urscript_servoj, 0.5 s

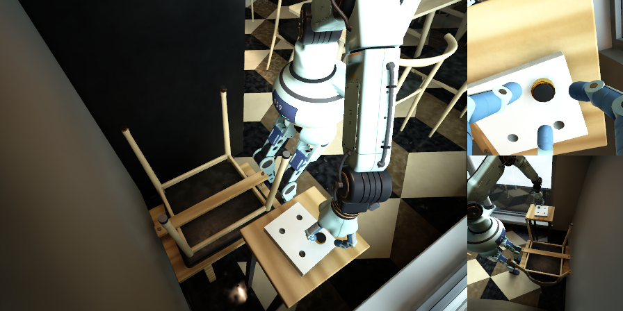R joints -56 48 90 -8 39 17, 294 471 79, 0 0 -100, 70 72 0, 55, tips 0 -35 147, 31 18 147, -30 18 147. Torso joints 300. Base. Camera 619 564 740, -29 -53 -79, -86 51 -2
servoj([-0.9843, 0.8330, 1.5644, -0.1401, 0.6866, 0.2919])
rq_move(157)
set_thumb([0.000, -0.035, 0.147])
set_index([0.031, 0.018, 0.147])
set_middle([-0.030, 0.018, 0.147])
set_torso([0.300])
set_base([0.000, 0.000, 0.0000])

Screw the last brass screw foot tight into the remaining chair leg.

servoj([-0.9837, 0.8493, 1.5616, -0.1379, 0.6704, 0.2941])
rq_move(169)
set_thumb([0.000, -0.030, 0.147])
set_index([0.027, 0.015, 0.147])
set_middle([-0.026, 0.015, 0.147])
